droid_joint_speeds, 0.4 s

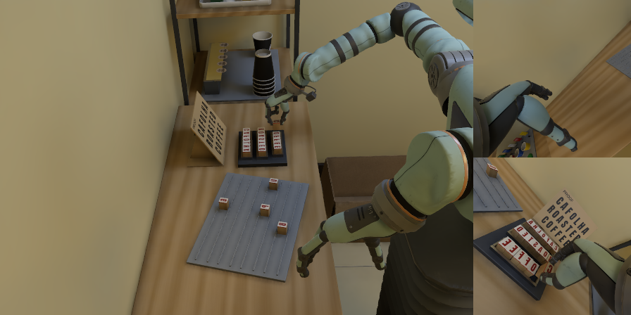R joints 7 93 -22 103 81 -38 37, 449 -486 72, 0 1 -100, 100 0 0, 8, tips 13 25 104, 13 53 105, 5 38 53. L joints 14 111 28 122 130 -94 73, 392 324 392, 0 0 -100, -100 0 0, 81, tips 13 10 103, 18 -89 104, 3 -89 105. Torso joints 240. Base. Camera 491 738 903, 6 -78 -62, -100 -3 -6

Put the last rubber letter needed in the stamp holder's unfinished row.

[-0.10, -0.04, 0.04, -0.01, -0.17, 0.17, 0.02, 1.00, 0.000, 0.000, 0.000, 0.000, 0.000, 0.000, 0.000, 0.000, 0.000, 0.00, 0.00, 0.00, 0.00, 0.00, 0.00, 0.00, 0.00, 0.000, 0.000, 0.000, 0.000, 0.000, 0.000, 0.000, 0.000, 0.000, 0.000, 0.000, 0.000, 0.000]
